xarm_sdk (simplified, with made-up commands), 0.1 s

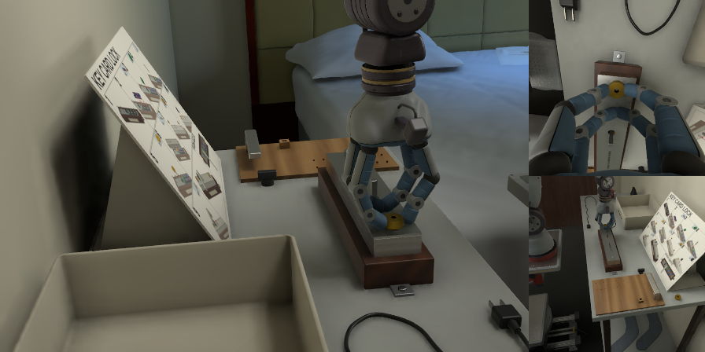R 661 101 881, -1 0 -100, 99 13 -1, 17, tips 18 -16 146, 18 16 146, -18 5 141, -18 -5 142. Camera 855 799 1205, -6 -93 -36, -99 9 -5
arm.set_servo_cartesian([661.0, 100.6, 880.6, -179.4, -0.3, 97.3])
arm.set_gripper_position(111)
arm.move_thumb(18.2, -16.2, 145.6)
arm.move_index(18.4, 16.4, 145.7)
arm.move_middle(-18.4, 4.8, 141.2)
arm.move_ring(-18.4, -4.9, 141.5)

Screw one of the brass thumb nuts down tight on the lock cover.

arm.set_servo_cartesian([652.6, 101.6, 881.6, -179.4, -0.3, 67.3])
arm.set_gripper_position(10)
arm.move_thumb(18.8, 11.8, 131.6)
arm.move_index(18.4, -22.7, 122.7)
arm.move_middle(-18.4, -19.2, 126.2)
arm.move_ring(-18.4, 20.1, 125.5)
